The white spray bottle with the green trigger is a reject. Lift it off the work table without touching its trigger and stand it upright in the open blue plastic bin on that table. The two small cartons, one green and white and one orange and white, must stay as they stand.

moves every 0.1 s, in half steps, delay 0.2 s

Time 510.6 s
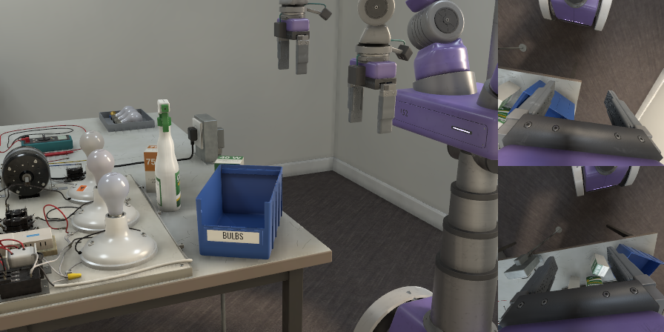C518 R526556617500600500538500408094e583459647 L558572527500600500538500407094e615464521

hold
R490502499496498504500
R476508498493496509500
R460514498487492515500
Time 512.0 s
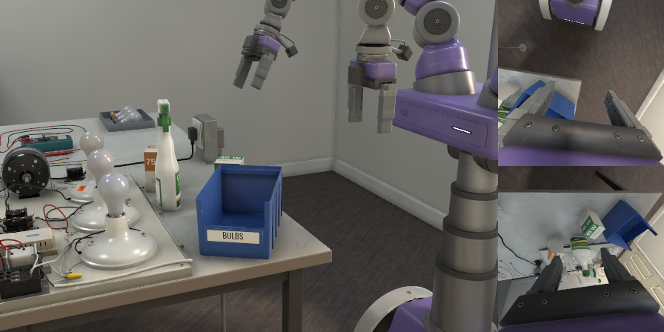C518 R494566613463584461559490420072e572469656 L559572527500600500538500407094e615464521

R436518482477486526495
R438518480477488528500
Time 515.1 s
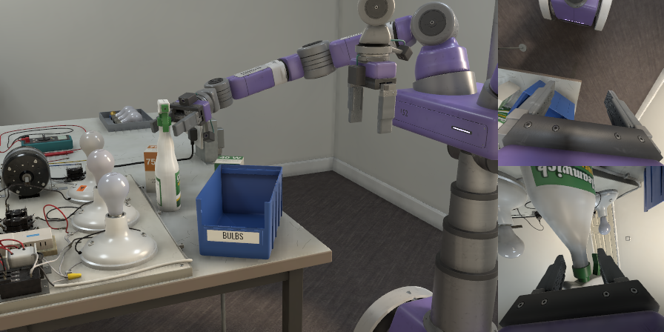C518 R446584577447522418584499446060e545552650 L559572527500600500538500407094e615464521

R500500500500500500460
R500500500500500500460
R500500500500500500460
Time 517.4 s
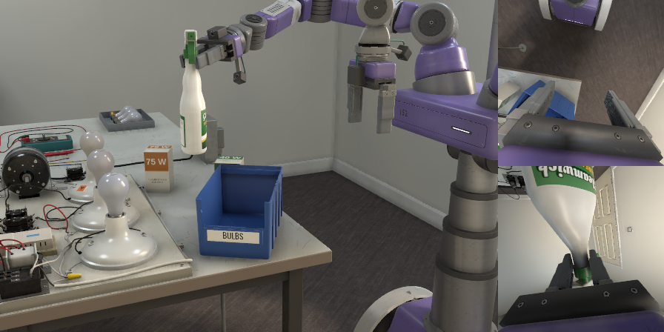C518 R467543557441522422579500439032e547513661 L558572527500600500538500407094e614464521

R575498430498508500500
R568500439500506500500
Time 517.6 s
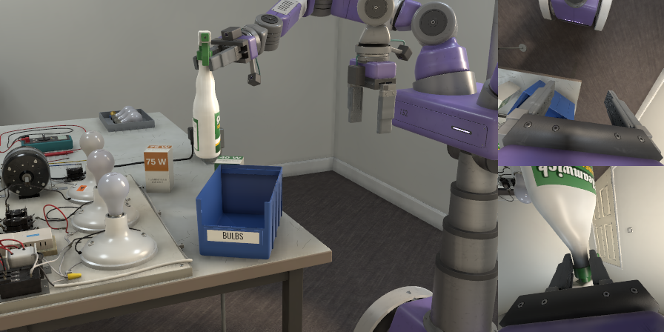C518 R475543550439522424578500437032e546508657 L558572527500600500538500407094e615464521

R559504448500506502500e492492457
R540510462e489512469
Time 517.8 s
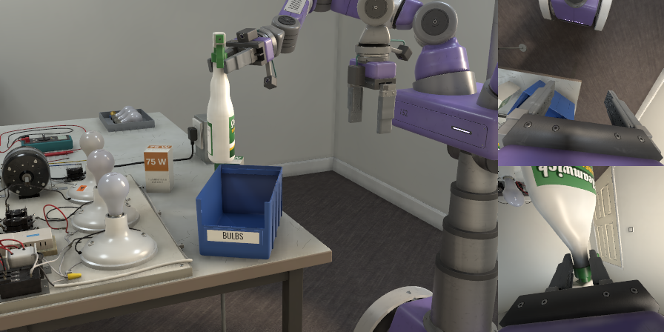C518 R483543542437522426576499435032e546505652 L558572527500600500538500407094e615464521

R524514477498502500500
R509506493
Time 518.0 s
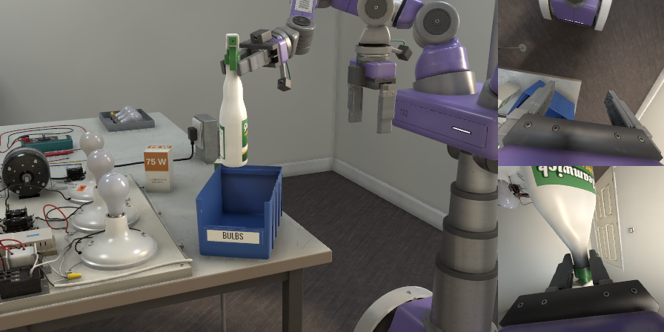C518 R490543536435522427574500433032e545503647 L558572527500600500538500407094e615464521

hold
hold
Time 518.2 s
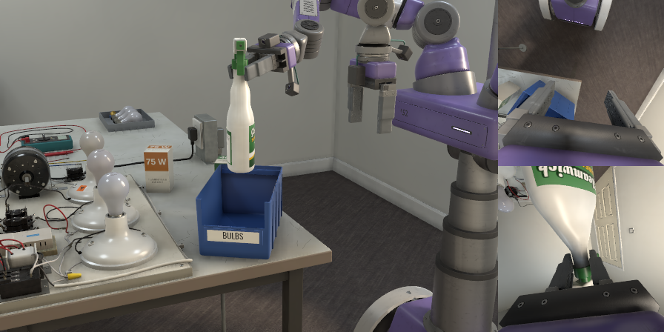C518 R492545533434522428574500432032e544505644 L558572527500600500538500407094e615464521

R500496500
R500500500
